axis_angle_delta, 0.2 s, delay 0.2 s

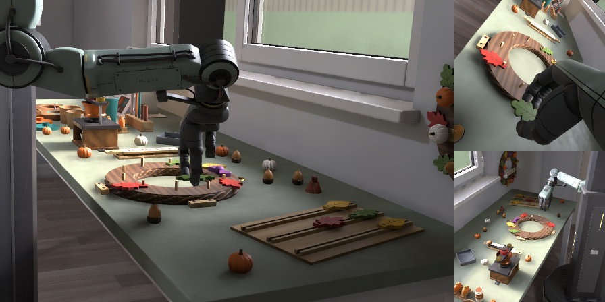R 197 312 80, 2 0 -100, -79 61 -1, 35, tips 19 29 148, 31 83 150, 9 83 149, -13 51 68. Base. Camera 1035 -559 380, -64 74 -20, 75 66 5

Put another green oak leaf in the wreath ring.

position: -6.3 -0.4 -0.1; rotation: -0.01 0.03 1.00 30.6; gripper: 2.0; thumb: 0.1 1.4 -0.3; index: -0.1 -0.6 -0.1; middle: 0.0 -0.7 -0.2; ring: 0.0 0.0 0.0
base: 0.0 0.0 0.0
